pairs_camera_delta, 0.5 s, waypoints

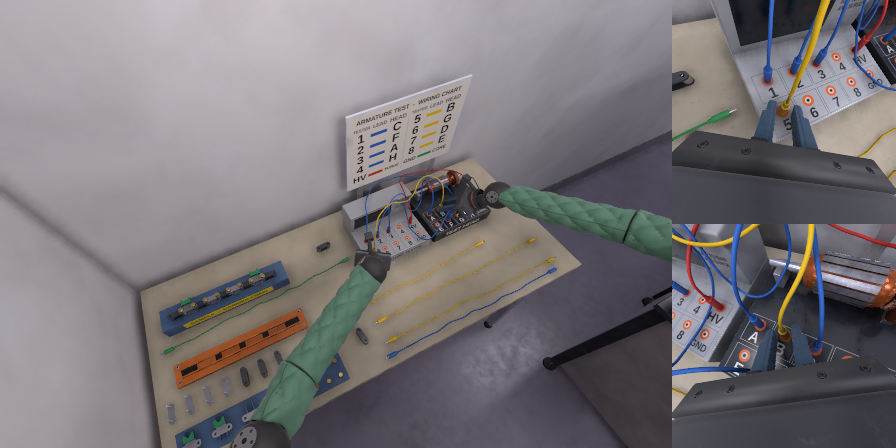R 400 -66 1233, -59 13 79, 49 -73 48, 22. L 130 97 1137, 14 -17 97, 99 11 -12, 22. Base. Camera 1867, -4 -57 -82

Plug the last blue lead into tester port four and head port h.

R: position x=+83 y=-9 z=-106 rotation rx=-9.2 ry=+9.7 rz=-21.5 | L: position x=-13 y=+20 z=-118 rotation rx=-20.5 ry=+3.0 rz=+14.6 | base forward=+0 left=+0 turn_left=+0.0
